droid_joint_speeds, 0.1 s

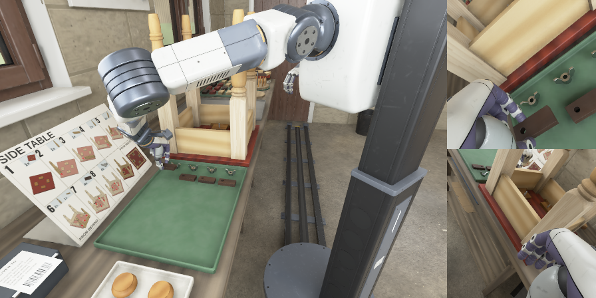R joints 30 49 -20 96 94 -91 -53, 477 -276 965, -12 7 -99, 17 98 5, 60, tips 15 9 124, 21 84 125, 4 85 126, -13 85 122, -28 87 109. L joints 14 81 -47 90 121 -34 -68, 428 452 820, 0 0 -100, -69 72 0, 10, tips 15 -29 124, 15 -65 125, 6 -43 64, -10 -40 57, -21 -40 52. Torso joints 755. Base. Camera -342 644 1284, 76 -45 -47, -52 -85 -3

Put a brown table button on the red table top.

[0.00, 0.00, 0.00, 0.00, 0.00, 0.00, 0.00, 0.37, 0.000, 0.000, 0.000, 0.000, 0.000, 0.000, 0.000, 0.000, 0.000, 0.000, 0.000, 0.000, 0.000, 0.000, 0.000, 0.20, 0.11, 0.09, 0.08, -0.07, -0.47, 0.19, 1.00, 0.000, 0.000, 0.000, 0.000, 0.000, 0.000, 0.000, -0.010, -0.002, 0.000, 0.000, 0.000, 0.000, 0.000, 0.000, 0.000, 0.000, 0.000, 0.00]
